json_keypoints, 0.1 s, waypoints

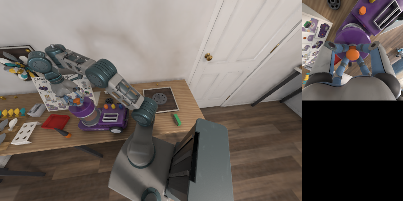R 542 -102 282, 0 1 -100, -32 95 1, 35, tips 0 -28 157, 28 0 158, 0 26 158, -27 0 158. Base. Head -69 52. Camera -33 93 777, 22 -58 -79, -93 -36 0
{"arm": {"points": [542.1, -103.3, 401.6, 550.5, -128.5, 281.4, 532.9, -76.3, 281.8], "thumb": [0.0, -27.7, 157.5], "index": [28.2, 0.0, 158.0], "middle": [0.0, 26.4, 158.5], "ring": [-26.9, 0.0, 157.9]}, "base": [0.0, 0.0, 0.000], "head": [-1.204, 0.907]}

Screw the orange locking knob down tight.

{"arm": {"points": [541.5, -103.8, 402.6, 538.1, -121.8, 282.4, 544.9, -83.8, 282.7], "thumb": [0.0, -20.7, 154.0], "index": [14.1, 0.0, 152.5], "middle": [0.0, 13.1, 151.9], "ring": [-14.4, 0.0, 152.3]}}
